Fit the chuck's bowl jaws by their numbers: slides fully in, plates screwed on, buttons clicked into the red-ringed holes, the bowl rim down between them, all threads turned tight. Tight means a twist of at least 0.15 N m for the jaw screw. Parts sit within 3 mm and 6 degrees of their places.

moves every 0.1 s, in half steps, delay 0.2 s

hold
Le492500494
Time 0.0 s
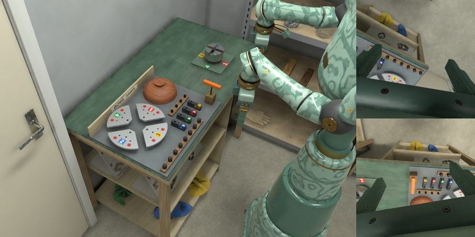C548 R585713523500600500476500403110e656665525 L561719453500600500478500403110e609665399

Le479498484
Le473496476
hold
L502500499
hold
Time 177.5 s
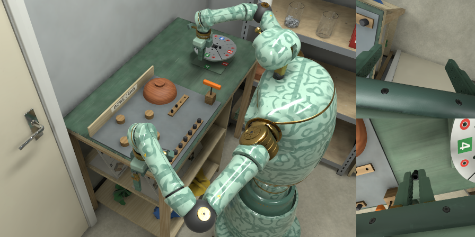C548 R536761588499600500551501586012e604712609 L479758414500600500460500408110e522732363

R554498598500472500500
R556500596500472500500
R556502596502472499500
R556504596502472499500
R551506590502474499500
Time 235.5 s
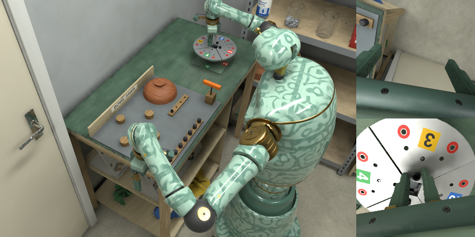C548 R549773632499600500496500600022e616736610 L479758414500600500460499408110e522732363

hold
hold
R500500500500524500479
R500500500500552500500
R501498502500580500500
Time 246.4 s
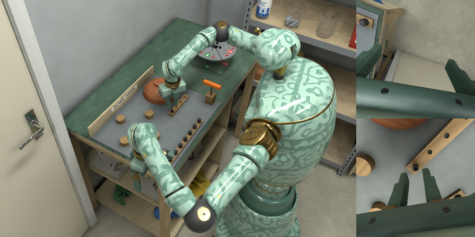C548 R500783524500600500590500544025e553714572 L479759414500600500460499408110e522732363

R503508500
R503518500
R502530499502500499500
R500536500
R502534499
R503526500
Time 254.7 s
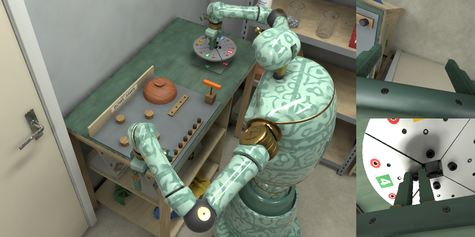C548 R552772622499600500570501572012e624721611 L479759414500600499460499408110e522732363

R502498499499610498500
R502498499500610500500
R500498497500608500500
R499498498500608500500
R499498498498608501500
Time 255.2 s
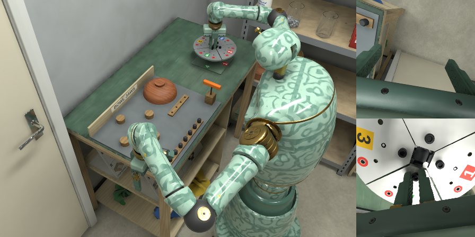C548 R552772622499600500598501482012e624720611 L479758414500600499460499408110e522732363

R499498498498610501500
R499498498500610500500e500488500
R499498498500608500500
R499498498501608502500
R497498500500608503500
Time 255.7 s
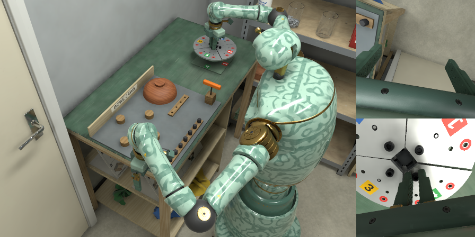C548 R553772622500600500549500413012e624718611 L479758414500600500460499408110e522732363

R497498500498610501500
R500498500500610500500
R500498500500608500500
R500498500501608502500e500488500
R500498500501608502500
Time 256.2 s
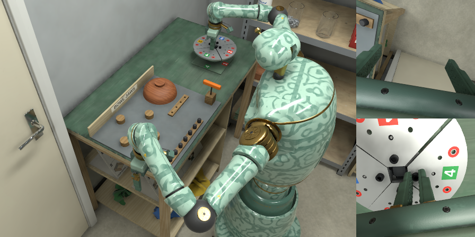C548 R552772621500600500455500410012e624717611 L479758414500600499460499408110e522732363

R500498500500608500500
R501498502498608501500
R501498502500610503500
R501498502501610502500
R500498500500606500500
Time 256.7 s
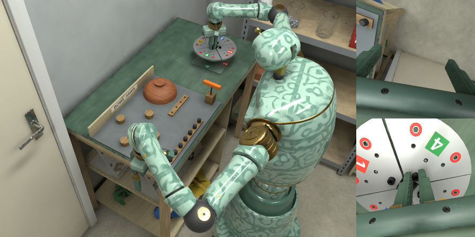C548 R552772621500600500401500486012e624715611 L479759414500600500460499408110e522732363

R500498500500588500500
R503498500500564500510e500492500
R503498500500514500500
R502498499500464500500
R502500499500424500500
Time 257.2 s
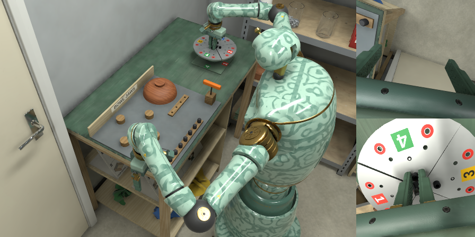C548 R552772622500600500423500564021e624714611 L479758414500600499460499408110e522732363

R500500500500400500500
R500500500500390500500
R500498500500390500500e503502500
R502498499500390500500
R502498499500390500500
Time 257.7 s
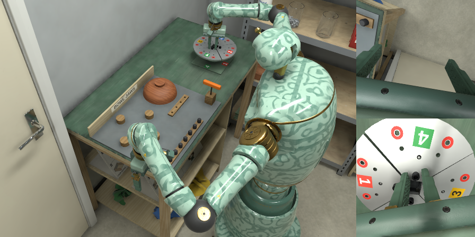C548 R552772622499600500400499504022e624715611 L479758414500600500460499408110e522732363

R500500500500388500500
R500500500500388500500
R500500500500390500500
R502498499500390500500
R502498499502390499500e500500500
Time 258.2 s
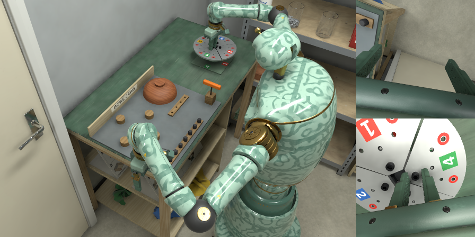C548 R552772622499600500442499419022e624717611 L479758414500600500460499408110e522732363

R502500499502390499500
R500500500500388500500
R500500500500388500500
R500498500500390500500
R502498499500390500500
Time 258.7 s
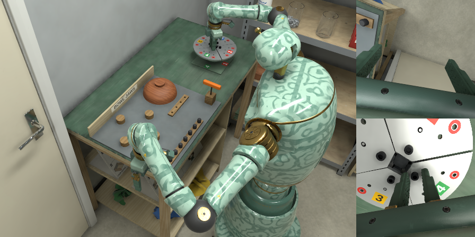C548 R552772621500600500536500407022e624718611 L479758414500600500460499408110e522732363

R502500499500390500500
R500500500500390500500e500500500
R500500500500390500500
R500498500500388500500
R502500499500388500500
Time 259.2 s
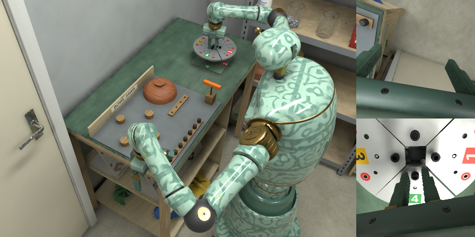C548 R552772622499600500599500489022e624720611 L479758414500600500460499408110e522732363

R500498500500390500500
R500498500500390500500
R502500499500390500500
R502500499500390500500
R500498500500392500500e500500500
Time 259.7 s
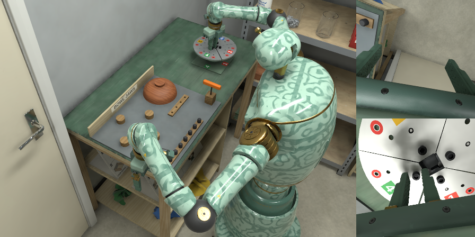C548 R552772621500600500563500577022e624722611 L479758414500600500460499408110e522732363

R500498500500408500500
R500498500498432501500
R502500499498462501500
hold
hold
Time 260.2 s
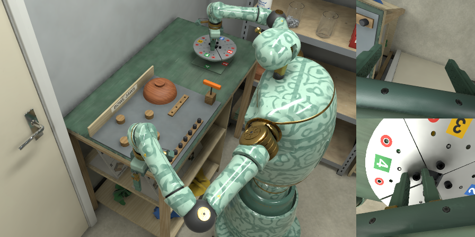C548 R552772621500600500494500600022e624722611 L479759414500600500460499408110e522732363

hold
R503500500500524500479
R503500500500552500500
R500500500500580500500
R500500500500598500500
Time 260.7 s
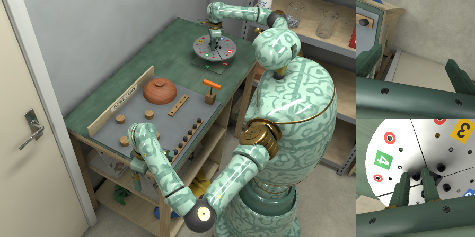C548 R552772621499600499493500600020e624722611 L479758414500600500460499408110e522732363

R500500500500608500500
R500500500500610500500
R502500499500612500500
R502500499500612500500e500488500
R500500500500610500500
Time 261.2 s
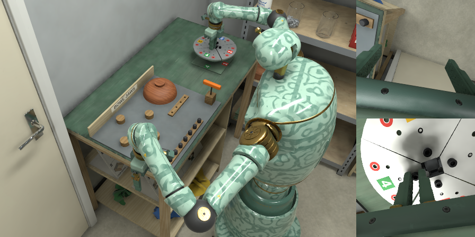C548 R552772622499600500571501571012e624722611 L479758414500600500460499408110e522732363

R500500500500610500500
R500500500500610500500
R500500500500612500500
R500500500498612501500
R502500499498610501500
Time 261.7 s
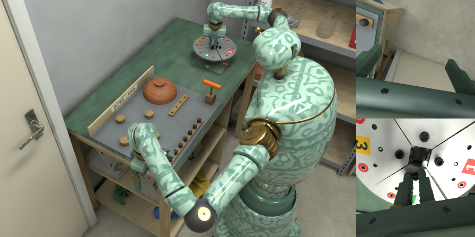C548 R552772622499600501598501480012e624720611 L479758414500600500460499408110e522732363

R502500499498610501500
R500500500500610500500e500488500
R500500500500612500500
R500500500500612500500
R500500500498610501500
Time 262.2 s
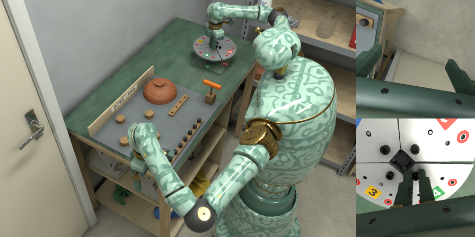C548 R552772621499600501527501404012e624718611 L479758414500600500460499408110e522732363

R500500500498610501500
R502498499498610501500
R500498500500610500500
R500498500498612501500e500488500
R500498500498612501500
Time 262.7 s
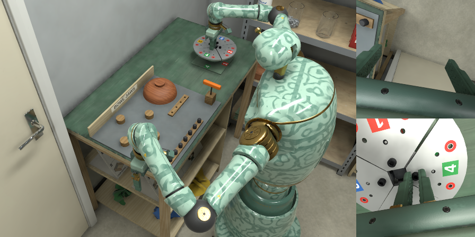C548 R552772621499600500434500425012e624717611 L479758414500600500460499408110e522732363

R500498500501610502500
R502498499500610500500
R502498499500610500500
R500498500500608500500
R501498502501592502500
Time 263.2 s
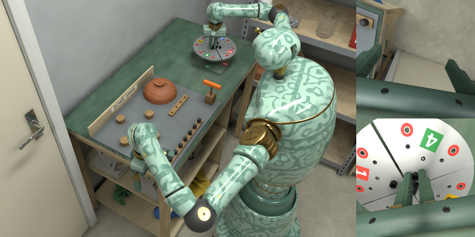C548 R552772621500600500400500504012e624715611 L479758414500600500460499408110e522732363

R501498502501566502510
R501498502500514500500
R502500499500464500500e503496500
R502500499500424500500
R502498499500400500500
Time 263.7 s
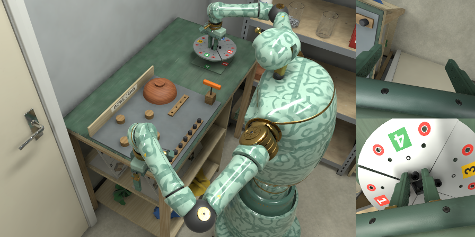C548 R552772622500600500423500564022e624714611 L479758414500600500460499408110e522732363

R500500500500390500500
R500500500500390500500
R502500499500390500500
R502500499500388500500
R500500500500388500500
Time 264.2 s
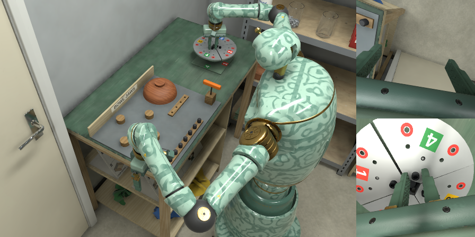C548 R552772622499600500401499485022e624715611 L479758414500600500460499408110e522732363

R500498500502390499500e496500501
R502498499502390499500
R502498499500390500500
R502500499500390500500
R500500500500390500500
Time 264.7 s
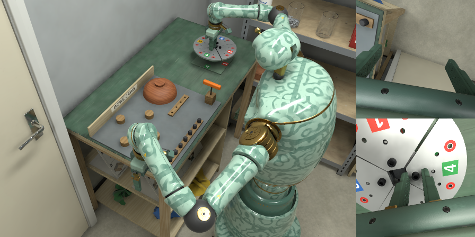C548 R552772621499600500459500409022e624717611 L479759414500600500460499408110e522732363

R500500500500388500500
R500500500500388500500
R502500499502390499500e500500500
R502498499502390499500
R500498500500390500500
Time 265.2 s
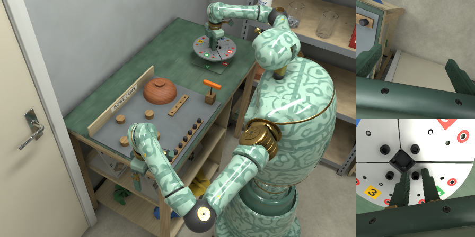C548 R552772621499600500554500416022e624719611 L479758414500600500460499408110e522732363

R500500500500390500500
R500500500500388500500
R502498499500388500500
R502498499500390500500
R503500500500390500500
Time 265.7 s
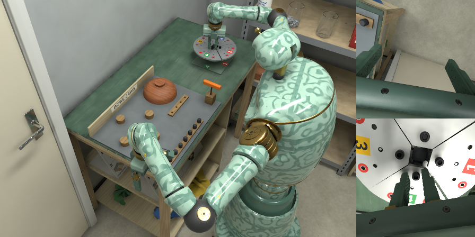C548 R552772622499600500600501499022e624720611 L479758414500600500460499408110e522732363

R500500500500390500500e500500500
R500500500500390500500
R500498500500388500500
R502498499500392500500
R502498499500410500500
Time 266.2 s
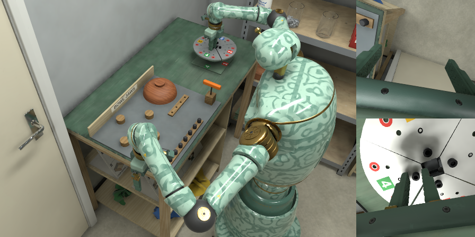C548 R552772621500600500547500588022e624722611 L479758414500600500460499408110e522732363

R500500500500432500500
R500500500500462500500
R500500500500486500500
hold
hold
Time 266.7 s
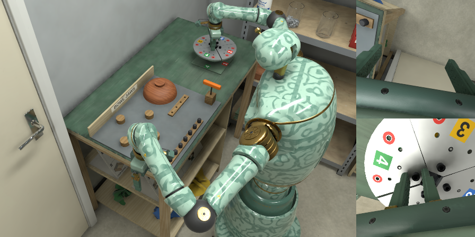C548 R552772621500600500488500599022e624723611 L479758414500600500460499408110e522732363

R502498499500524500478
R502498499500552500500
R502498499500580500500
R502500499500598500500
R502500499501608502500e503488500
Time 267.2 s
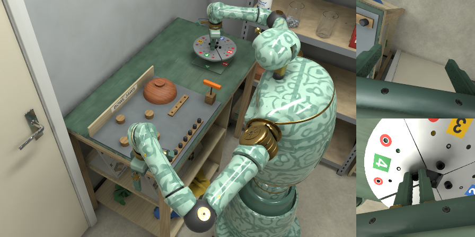C548 R552772622500600500511500599012e624723611 L479758414500600499460499408110e522732363

R502500499501612502500
R502500499498612501500
R502500499498610501500
R502500499500610500500
R502500499500610500500
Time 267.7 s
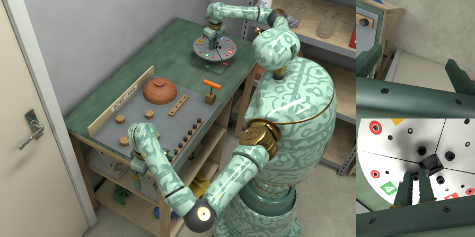C548 R552772622499600500583501555012e624721611 L479758414500600499460499408110e522732363

R502500499497612500500
R502500499498612501500
R500498497500610500500e497488500
R499498498500610500500
R500498500498610501500
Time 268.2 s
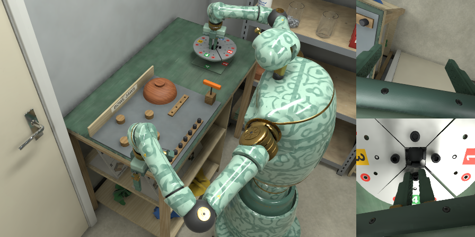C548 R552772622499600500587501451012e624719611 L479758414500600499460499408110e522732363

R500498500498612501500
R500498500500612500500
R500498500500610500500
R500498500500610500500
R500498500498610501500e500488500
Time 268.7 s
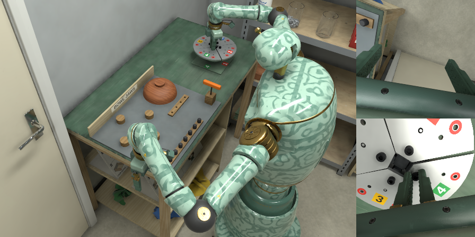C548 R552773622499600500517500401012e624718611 L479758414500600500460499408110e522732363

R500498500498610501500
R500498500500612500500
R500498500500612500500
R500498500501610502500
R502498499501610502500
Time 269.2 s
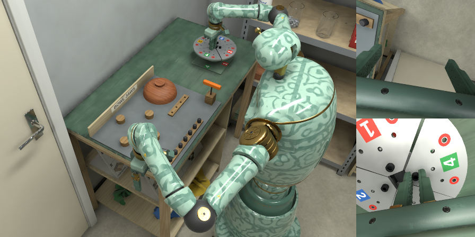C548 R552773621500600500427500432012e624716611 L479758414500600500460499408110e522732363

R502498499498610501500
R500498500498612501500e500490500
R500498500500608500500
R500498500500590500500
R503498500500564500510
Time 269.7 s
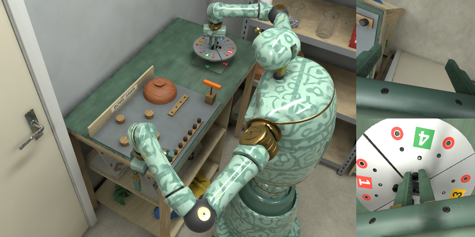C548 R552773621499600500406500534012e624714611 L479758414500600500460499408110e522732363

R503498500500516500509
R502498499500466500500
R500500500500424500500
R500500500500400500500
R502500499500390500500e503502500
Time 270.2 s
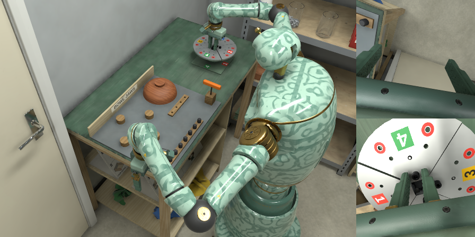C548 R552772621499600500417500556021e624714611 L479758414500600500460499408110e522732363

R502500499500388500500
R500498500500388500500
R500500500500390500500
R500500500500390500500
R502500499500390500500
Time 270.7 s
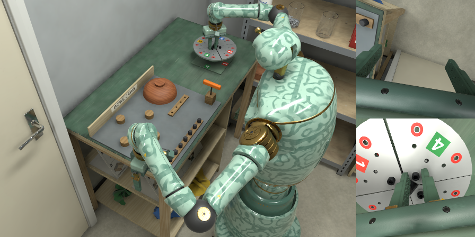C548 R552773621499600500406499465021e624716611 L479758414500600500460499408110e522732363

R502498499500390500500
R502498499500390500500
R500500500500388500500e500500500
R500500500502388499500
R500498500501390502500
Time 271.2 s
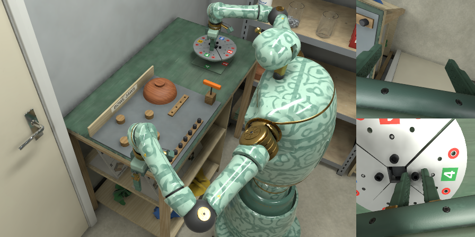C548 R552772621499600499477499403021e624718611 L479758414500600500460499408110e522732363

R502500499500390500500
R503500500500390500500
R500498500500388500500
R500498500500388500500
R502500499500390500500
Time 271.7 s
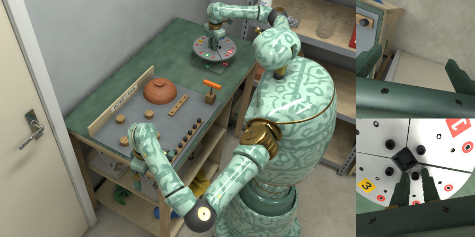C548 R552773621499600500569500428021e624719611 L479758414500600500460499408110e522732363

R502500499500390500500e500500500
R502500499501390502500
R500498500501390502500
R500500500500390500500
R500498500500388500500
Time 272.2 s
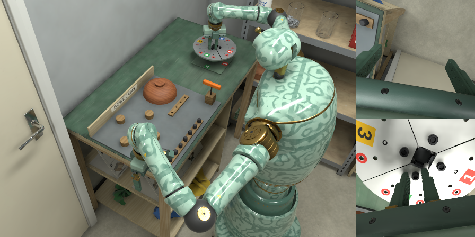C548 R552773621499600500598501519021e624720611 L479758414500600500460499408110e522732363

R502498499500388500500
R502498499500390500500
R500500500500394500500e500500500
R500500500500410500500
R500498500500430500500
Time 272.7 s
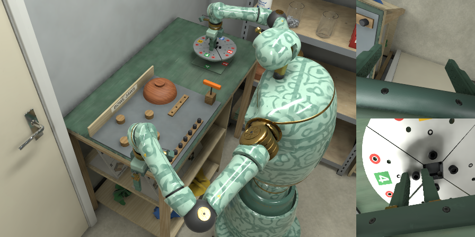C548 R552772621499600500538501593021e624722611 L479758414500600500460499408110e522732363

R502500499500460500500
hold
hold
hold
R500498500500524500479
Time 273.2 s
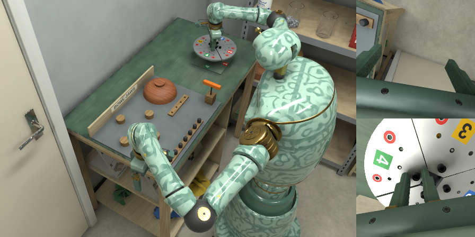C548 R552773621499600500487500599021e624723611 L479758414500600500460499408110e522732363

R500498500500552500500
R502498499500580500500
R502498499501600502500
R502498499500608500500
R502498499500610500500
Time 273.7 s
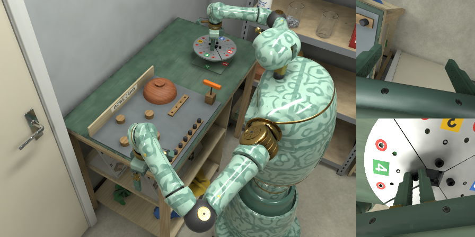C548 R552773622499600500520500598012e624722611 L479758414500600499460499408110e522732363

R502498499500612500500
R502498499500612500500e500488500
R502498499500610500500
R502498499500610500500
R502498499498610501500
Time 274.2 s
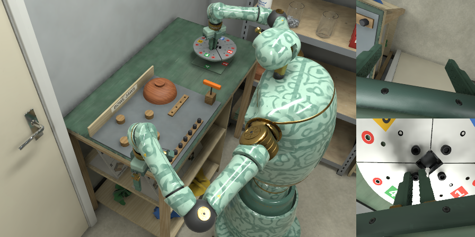C548 R552773622499600500593501537012e624721611 L479758414500600499460499408110e522732363

R502498499498610501500
R502498499500612500500
R500498500499612498500
R499498498497610500500
R499498498498610501500e500488500
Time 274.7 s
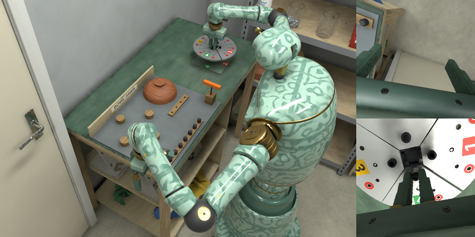C548 R552773622499600501582501443012e624720611 L479758414500600499460499408110e522732363

R500498497500610500500
R502498499500612500500
R500498500500612500500
R500498500498610501500
R500498500498610501500
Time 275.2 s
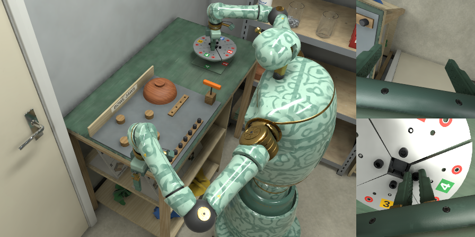C548 R552773621500600500497500400012e624718611 L479758414500600499460499408110e522732363

R500496500500610500500
R500496500500612500500
R500496500501612502500e500488500
R502496499500610503500
R502496499500610503500
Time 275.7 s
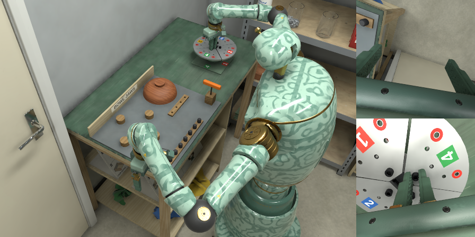C548 R552773622500600500415500448012e624717611 L479758414500600499460499408110e522732363

R502496499500610500500
R500496500500608500500
R500496500500592500500
R502496499500570500500
R503496500500538500500
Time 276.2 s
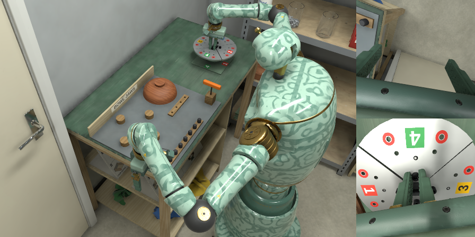C548 R552773621499600500413500550012e624714611 L479758414500600499460499408110e522732363

hold
R503496500500502500500
hold
R502496499500500500510
hold
